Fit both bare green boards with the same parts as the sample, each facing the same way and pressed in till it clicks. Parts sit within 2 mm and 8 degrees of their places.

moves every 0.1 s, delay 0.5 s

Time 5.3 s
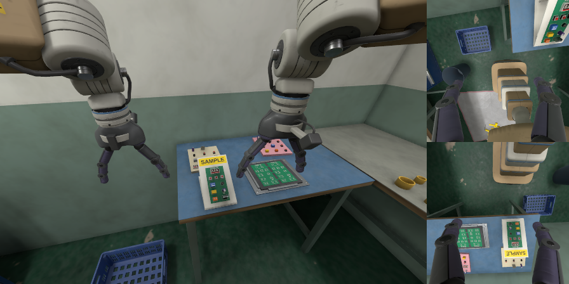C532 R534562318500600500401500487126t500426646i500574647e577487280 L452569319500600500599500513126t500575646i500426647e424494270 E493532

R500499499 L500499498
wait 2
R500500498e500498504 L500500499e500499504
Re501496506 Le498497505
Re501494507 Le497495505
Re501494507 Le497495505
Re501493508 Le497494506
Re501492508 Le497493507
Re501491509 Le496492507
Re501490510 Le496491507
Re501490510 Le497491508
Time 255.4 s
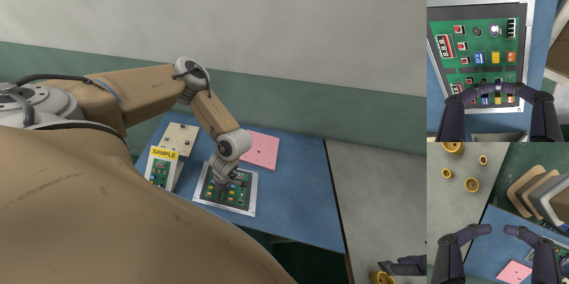C555 R605615243499600500401499486018t500482630i500517631e626522200 L507656299499600500477500403007t500512629i500488630e482560337 E540555

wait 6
L498501500501500499500
L498503501
L498503501
L498502500
L499503499500500499500
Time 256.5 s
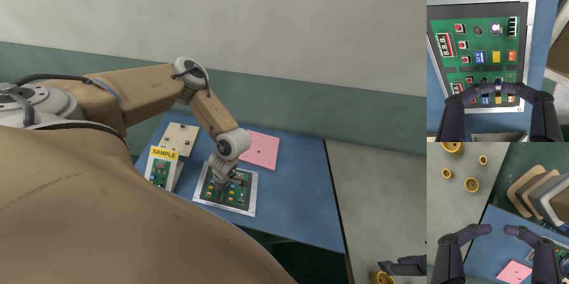C555 R605615243499600500401499486018t500482630i500517631e626522200 L507656299499600500477500403007t500512629i500488630e482559338 E540555

L499503499
L499501500
hold
hold
L499502500
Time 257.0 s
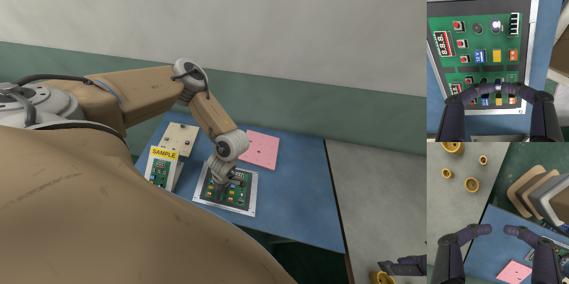C555 R605615243499600500401499486018t500482630i500517631e626522200 L507658299501600501477501403007t500512629i500488630e481561338 E540555

L499504500
L499505500
L499507500
hold
hold
L499502500
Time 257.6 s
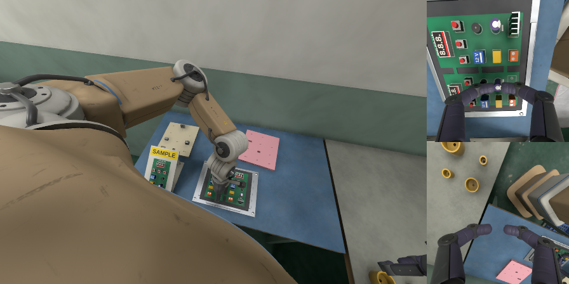C555 R605615243499600500401499486018t500482630i500517631e626522200 L507659300501600501477501403007t500512629i500488630e481562338 E540555

L499499500
hold
hold
L499499499
hold
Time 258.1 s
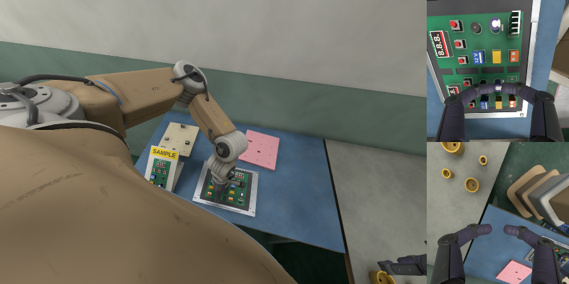C555 R606615244499600500401499486018t500482630i500517631e626522201 L507659300501600501477501403007t500512629i500488629e481562338 E540555

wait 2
Lt500486491i500522485
L499499500t500494497i500510495
Lt500501500i500500501
Lt500503500i500497500
Lt500505500i500495500
Lt500510501i500489500
Lt500509500
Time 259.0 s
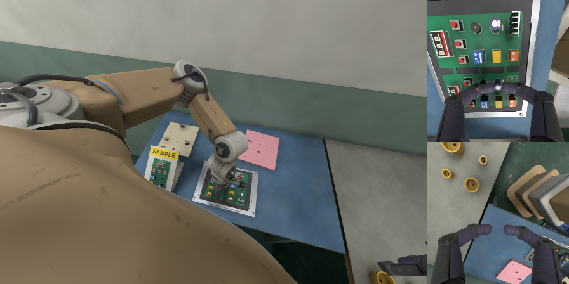C555 R605615243499600500401499486018t500482630i500517631e626522200 L507659299501600501477501403007t500512629i500488630e481562337 E540555

Lt500506500i500494500
Lt500501500i500498500
hold
hold
hold
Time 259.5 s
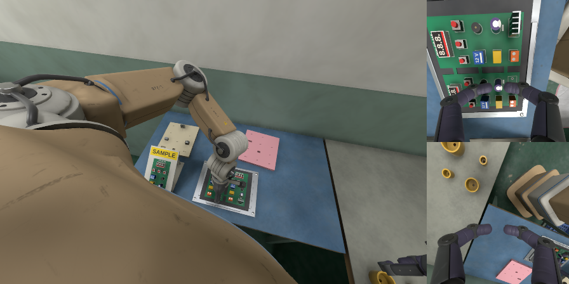C555 R605615243499600500401499486018t500482630i500517631e626522200 L507659300501600501477501403025t500522630i500479630e481562337 E540555

L499497499
L499491499
L499485500
L497482503500498500500
L494483507500495500500
L488489520500489500500
L480495533500483501500
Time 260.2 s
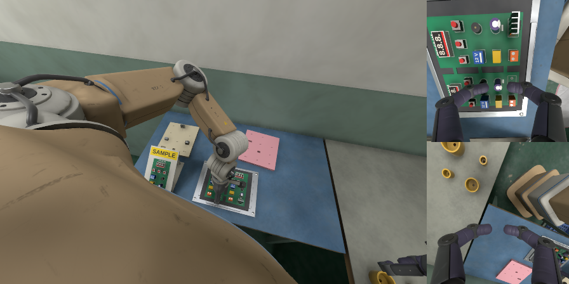C555 R605615243499600500401499486018t500482630i500517631e626522200 L507658299501600501477501403028t500523630i500477630e481561338 E540555

L474498545500477500500
L470499553500472500500
L468500556500471500500
L466499558500469500500
L467499557500470500500
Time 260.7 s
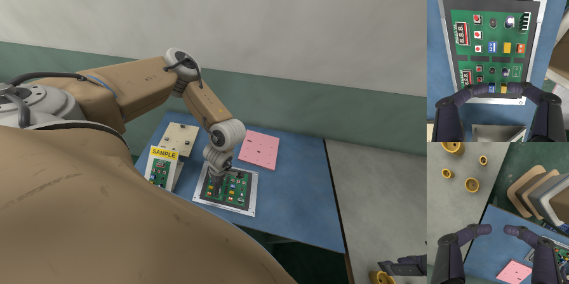C555 R605615243499600500401499486018t500482630i500517631e626522200 L502651308501600501492501400028t500523630i500477630e473555344 E540555

L467499557500470500500
L468499556500470500500
L467498557501469500500
L468498556501470500500
L468499556501470501500
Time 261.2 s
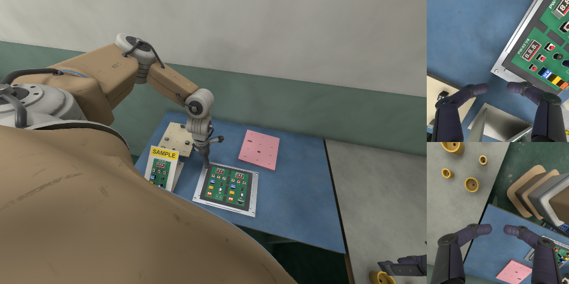C555 R605614243499600500401499486018t500482630i500517631e626522200 L486651337500600500545500411028t500523630i500477630e443550349 E540555

L470499553500472501500
L473498548501475500500
L479500536501480500500
L487502522501487500500
L494502510501494501500
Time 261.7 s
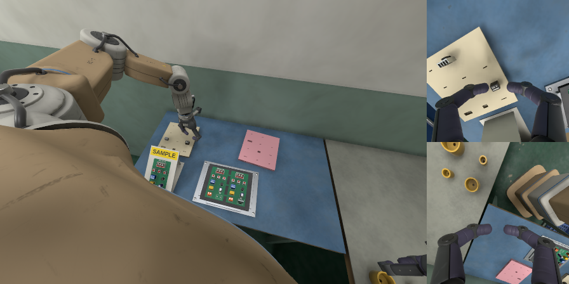C555 R606614243500600500401500486018t500482630i500517631e627522200 L468652368500600500586500449028t500523630i500477630e431548347 E540555

hold
hold
L501498498501500500500
L500498499
hold
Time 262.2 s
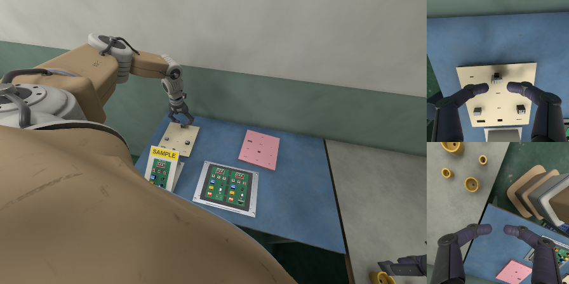C555 R605614243500600500401500486018t500482630i500517631e627522200 L459653385500600499598500478028t500523630i500477630e435551347 E540555

hold
hold
hold
hold
hold
L501498498
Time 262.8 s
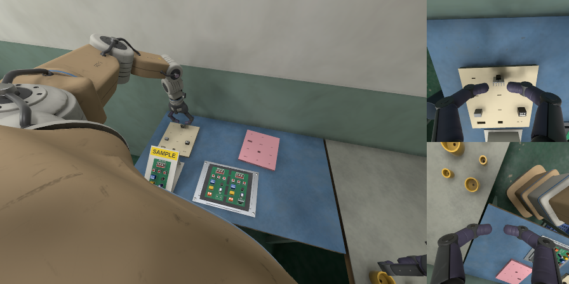C555 R605614243500600500401500486018t500482630i500517631e627522200 L458653385500600500598500479028t500523630i500477630e434551347 E540555

L501498497
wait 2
L500500496
L499502494
L499504495
L499506498
L500507499
L500506499
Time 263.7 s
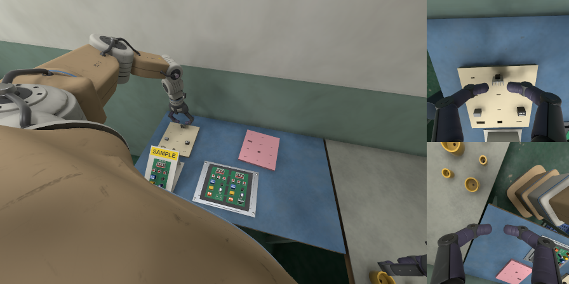C555 R605614243500600500401500486018t500482630i500517631e627522200 L459653385500600500598500479028t500523630i500477630e434551347 E540555

L500503498
L500501498500499499500
hold
L500498499500500500500
L500498499
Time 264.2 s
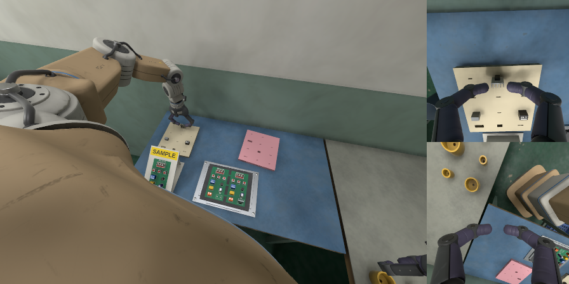C555 R605614243500600500401500486018t500482630i500517631e627522200 L459657384500600500598500479028t500523630i500477630e435553347 E540555

hold
Lt500494500i500505500
hold
L499498498
Lt500497500i500505500
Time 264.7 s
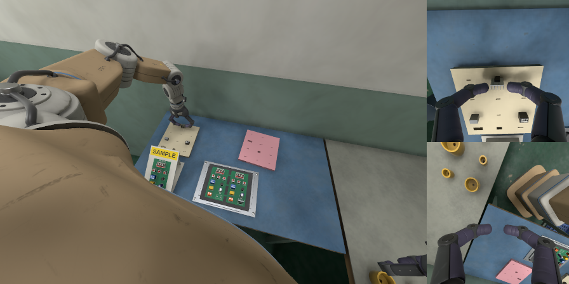C555 R606614243500600500401500486018t500482630i500517631e627522200 L459658384500600500598500479028t500523630i500477630e436554347 E540555

Lt500500499i500505498
Lt500493495i500515492
Lt500487491i500523485
Lt500485490i500523484
Lt500483490i500525484
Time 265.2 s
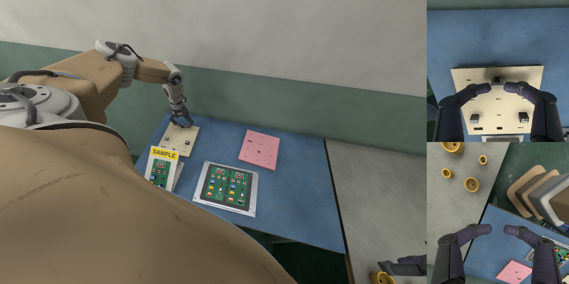C555 R605614243500600500401500486018t500482630i500517631e627522200 L459658384500600500598500479019t500518630i500481631e435554347 E540555

hold
hold
hold
L500488498
L501477498
L503474495500497500500
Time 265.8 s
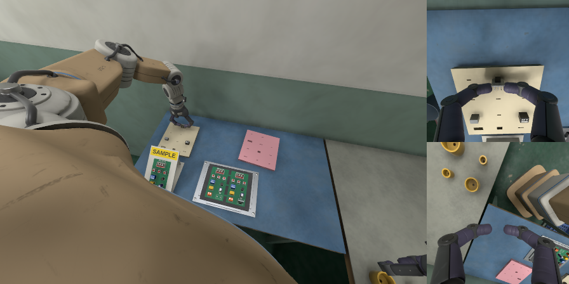C555 R605614243500600500401500486018t500482630i500517631e627522200 L459658384500600500598500479016t500517629i500484630e435554347 E540555

L505478491500491500500e494487501
L514487480500480500500e497493501
L522494469499468500500
L529498458499457500500
L532499451500450500500
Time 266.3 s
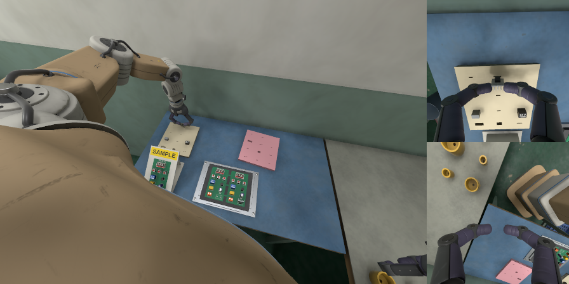C555 R605614243500600500401500486018t500482630i500517631e627522200 L459652384500600500598500480016t500516629i500484630e432549347 E540555

L533499448500447500500
L532498448499447500500
L531498447499447500500
L529499448499448499500e525512501
L528499446499447499500e532507502
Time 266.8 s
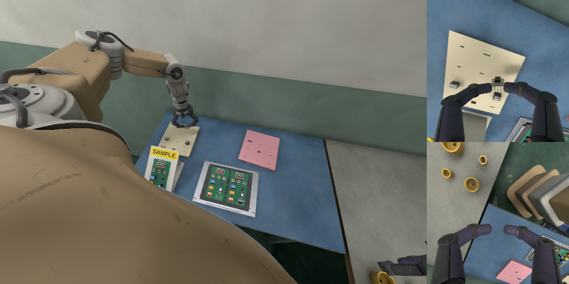C555 R606614243500600500401500486018t500482630i500517631e627522200 L470648369500600500594500533016t500516629i500484630e430549347 E540555

L526499446499447500500e540501503
L525499444499446500500e548499501
L523498445499447500500e552498497
L522498443499447500500e558497492
L520499445499449500500e560496486
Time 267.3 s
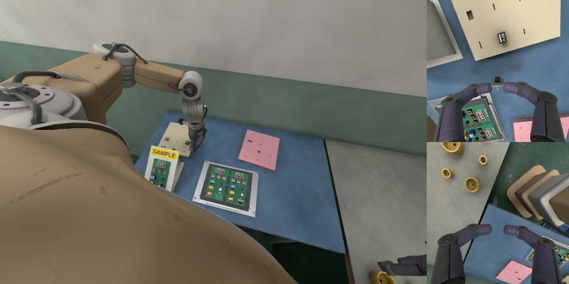C555 R605615243500600500401500486018t500482630i500517631e626522200 L486648342500600501526499596016t500516629i500484630e441555347 E540555

L518499446499450500500e558498481
L514500452499455500500e549501478
L510506464499466500500e533508480
L505513479499479500500
L501515490499489500500
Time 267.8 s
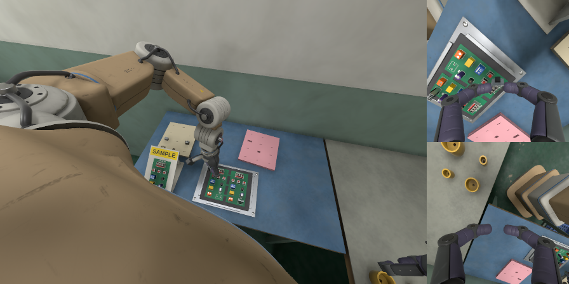C555 R605614243500600500401500486018t500482630i500517631e626522200 L499648312500600501435500576016t500516629i500484630e470554345 E540555

L499512497
L499507499
hold
hold
hold
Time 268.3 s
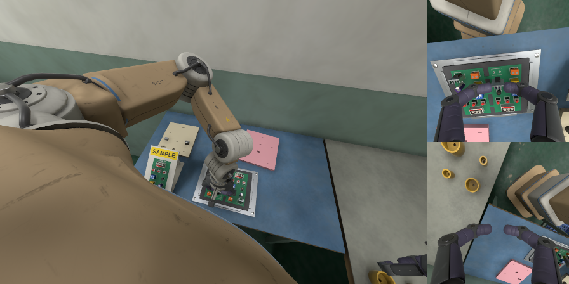C555 R605615243499600500401499486018t500482630i500517631e626522200 L505652294500600500403500525016t500516629i500484630e485559336 E540555

hold
hold
L498499501
hold
L498499501
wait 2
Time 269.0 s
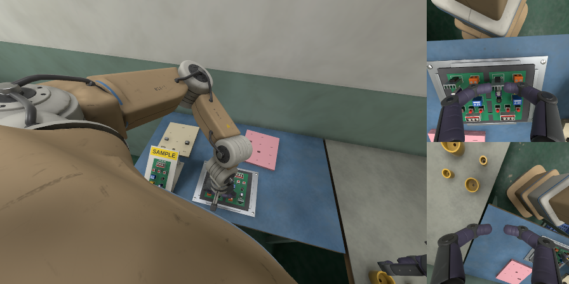C555 R605615243499600500401499486018t500482630i500517631e626522200 L506655293500600500403500524016t500516629i500484630e485561336 E540555

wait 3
L499501499
L499502499500501500500
L499503499
L499503500
L499503500
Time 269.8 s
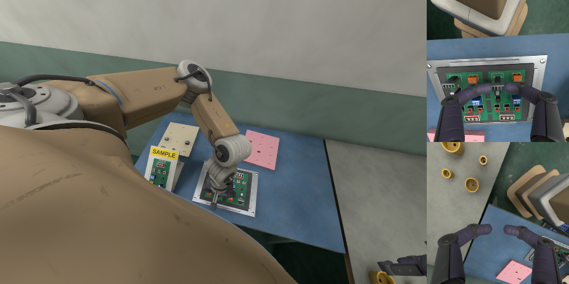C555 R605615243499600500401499486018t500482630i500517631e626522200 L505655294500600500403500524016t500516629i500484630e484561336 E540555

L499502500
hold
hold
hold
L499502499
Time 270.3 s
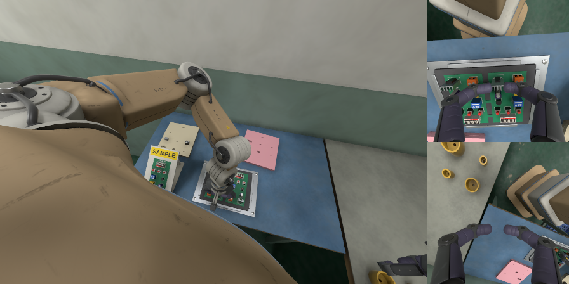C555 R605615243499600500401499486018t500482630i500517631e626522200 L506657294500600500403500525016t500516629i500484630e484562336 E540555

L499505499
L499505499
L498506500t500485492i500526483
L498506499
Lt500484491i500525484
L498502499
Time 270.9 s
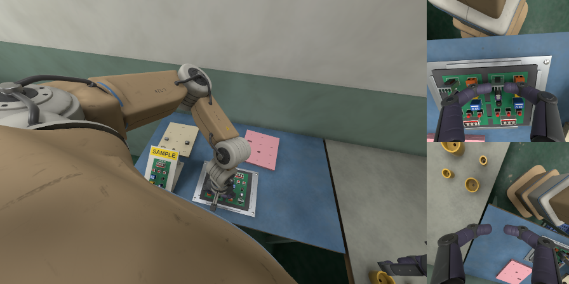C555 R605615243499600500401499486018t500482630i500517631e626522200 L506658294500600500403500525016t500517629i500483630e484563335 E540555

L498499499
L498498499
hold
hold
Lt500489494i500518490
Lt500497499i500505499
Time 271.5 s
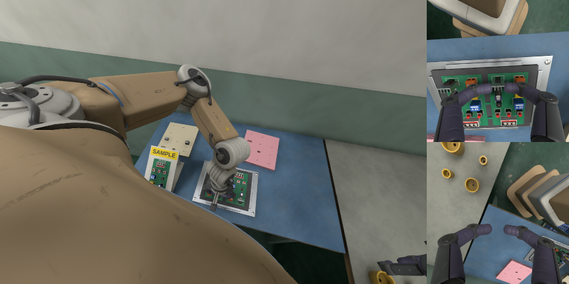C555 R605615243499600500401499486018t500482630i500517631e626522200 L506658294500600500403500525016t500517629i500484629e483563335 E540555

Lt500502500i500499500
Lt500504500i500497500
Lt500505500i500495499
Li500496500
hold
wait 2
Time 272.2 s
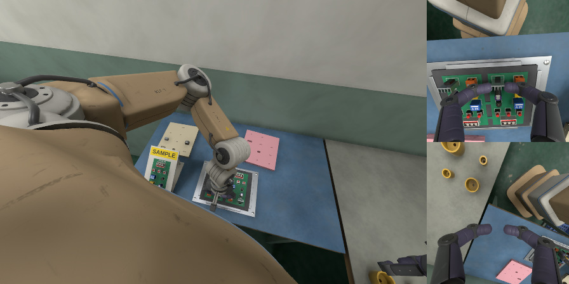C555 R605615243499600500401499486018t500482630i500517631e626522200 L505658294500600500403500525020t500519629i500482630e484563335 E540555

Li500499501
L499496500
L499487500
L499479500
L499475501e506479504
L500471504e508468505
L502466510e504462507
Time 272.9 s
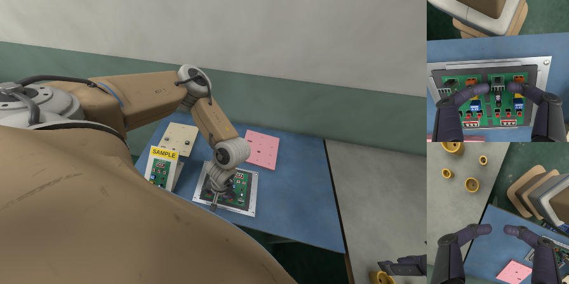C555 R605615243499600500401499486018t500482630i500517631e626522200 L505657294500600500403500525028t500523630i500478631e484563335 E540555

L503460514e497460509
L503457517500500500500e493453509
L503458517e491453506
L502469512
L501484506
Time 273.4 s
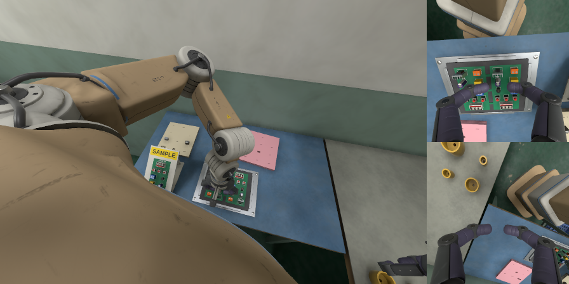C555 R605614243499600500401499486018t500482630i500517631e626522200 L506643296500600500403500525028t500523630i500478631e486549338 E540555

L500493503
hold
hold
hold
hold
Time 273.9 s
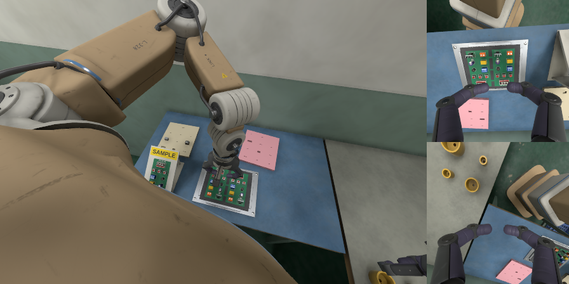C555 R605615243499600500401499486018t500482630i500517631e626522200 L508626303500600500403500524028t500523630i500478631e482531341 E540555

hold
hold
hold
hold
hold
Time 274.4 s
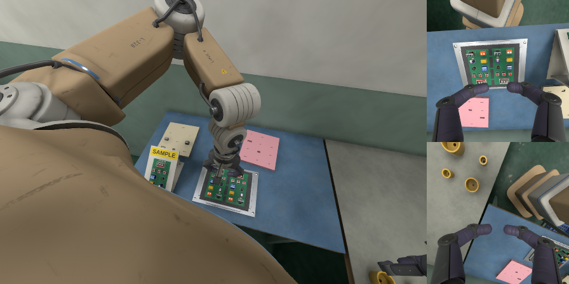C555 R605615243499600500401499486018t500482630i500517631e626522200 L508626303500600500403500524028t500523630i500478631e482531341 E540555

hold
hold
hold
hold
hold
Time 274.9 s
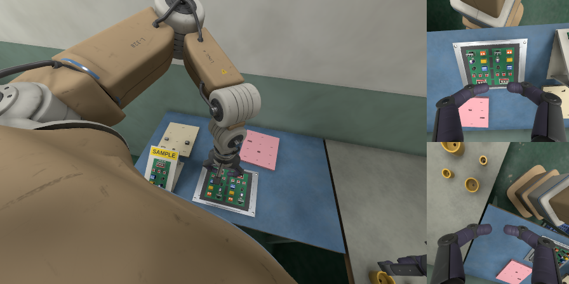C555 R605615243499600500401499486018t500482630i500517631e626522200 L508626303500600500403500524028t500523630i500478631e482531341 E540555

done
